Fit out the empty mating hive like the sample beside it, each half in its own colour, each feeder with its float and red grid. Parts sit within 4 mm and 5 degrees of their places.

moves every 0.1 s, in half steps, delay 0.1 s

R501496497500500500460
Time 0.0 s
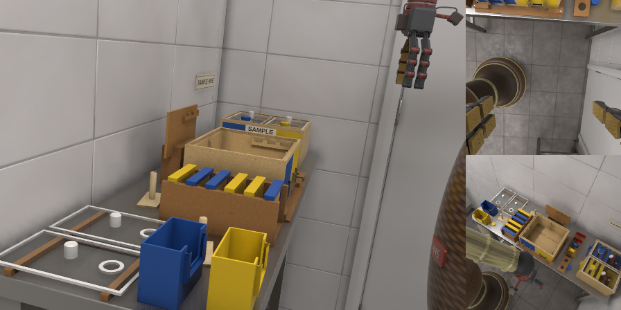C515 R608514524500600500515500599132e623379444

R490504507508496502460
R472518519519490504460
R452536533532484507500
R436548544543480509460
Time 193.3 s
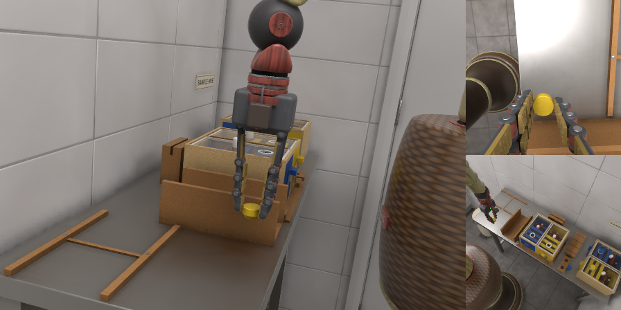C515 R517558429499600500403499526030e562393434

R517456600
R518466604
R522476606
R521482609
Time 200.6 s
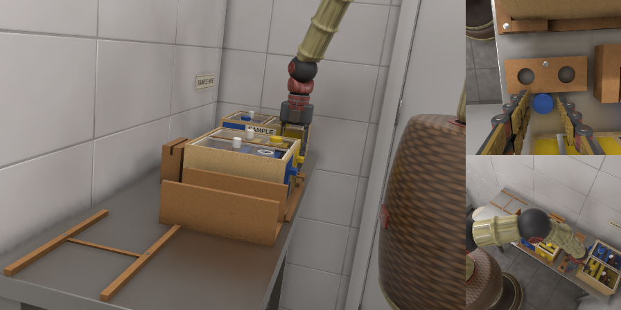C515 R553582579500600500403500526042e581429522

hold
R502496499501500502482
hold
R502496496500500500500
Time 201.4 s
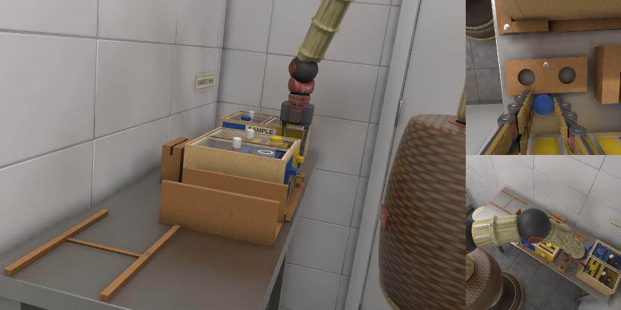C515 R554582579500600500404500526031e581429522

R502468499
R501440497500500500504
R500410493
R499396484
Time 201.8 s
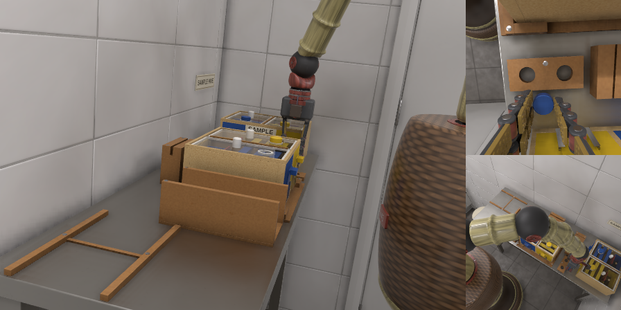C515 R553576579500600500404500526031e582424520

R492388474
R487394460
R481406440
R476420422
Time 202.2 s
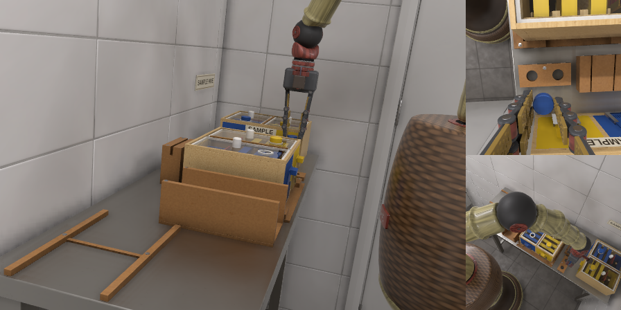C515 R551553573500600501404499526031e585405506

R470440407
R467458399
R465478393
R466490390
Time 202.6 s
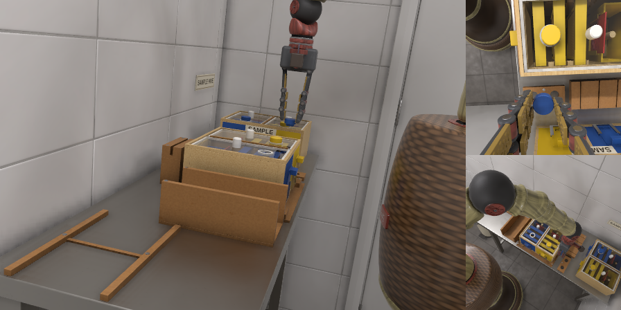C515 R545542553500600501403500526031e583395492

R466500390
R464502391
R466506390
R465508388
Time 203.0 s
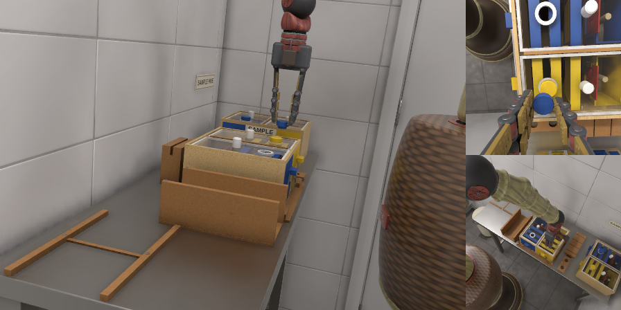C515 R537542531500600501404500526031e580391480

R466510390
R468516393
R473522412
R479524434
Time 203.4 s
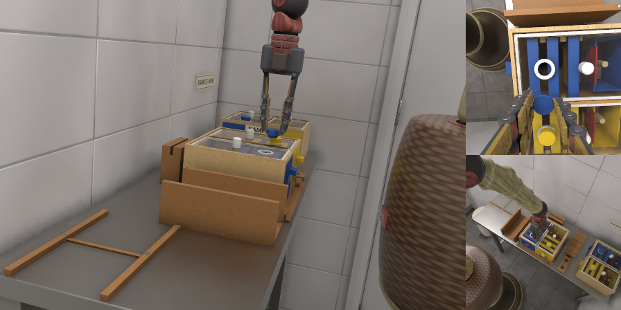C515 R529545509500600501404500526031e575390471

R490516464
hold
hold
hold
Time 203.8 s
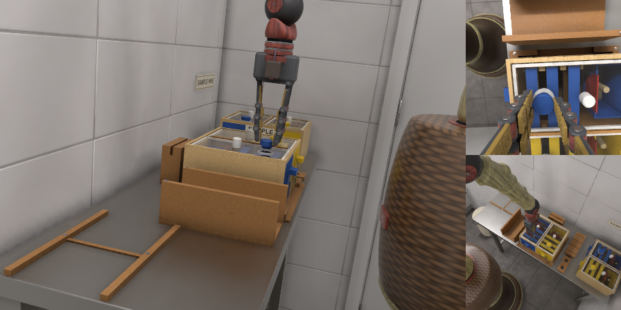C515 R527548503500600500404500526031e573391470

R502508499
R500518500498500501500
R501526497
R502524499
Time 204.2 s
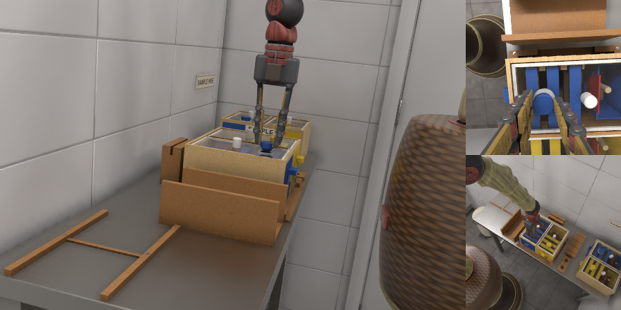C515 R527551503499600499404500526031e571393472

R503516498
hold
R503506498
R503498498500500500500
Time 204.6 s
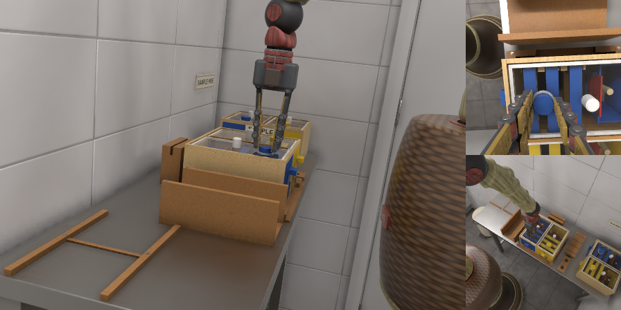C515 R527552503499600499404499526031e571394473

hold
hold
R503498498500500500510
R503498498500500500507
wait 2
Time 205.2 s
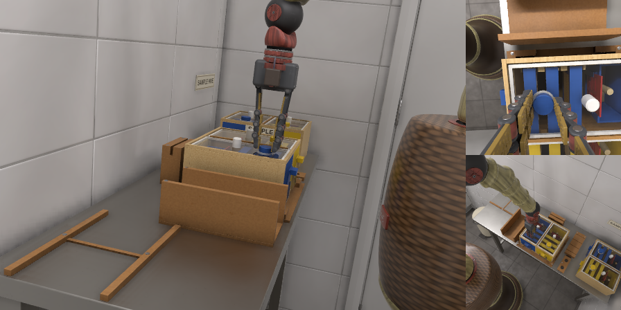C515 R527552503499600499404499526031e571393472

hold
hold
hold
hold
hold
